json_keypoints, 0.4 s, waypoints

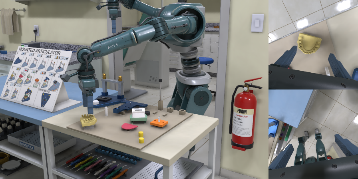R 398 -124 1191, 0 0 -100, 0 -100 0, 110. L 518 535 944, 0 -1 -100, 26 -97 1, 84. Base. Camera 416 1707 1332, -7 -96 -26, -100 8 -2
{"right": {"points": [397.8, -123.8, 1311.0, 397.8, -58.7, 1191.0, 397.7, -188.7, 1191.0]}, "left": {"points": [518.2, 535.8, 1063.7, 531.6, 484.9, 943.9, 504.5, 585.3, 943.4]}, "base": [0.0, 0.0, 0.000]}

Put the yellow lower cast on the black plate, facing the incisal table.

{"right": {"points": [397.8, -123.8, 1311.2, 397.7, -58.7, 1191.2, 397.7, -188.7, 1191.2]}, "left": {"points": [521.2, 551.9, 1053.9, 534.3, 501.7, 933.8, 508.4, 602.4, 933.9]}, "base": [-0.4, 0.0, 0.000]}
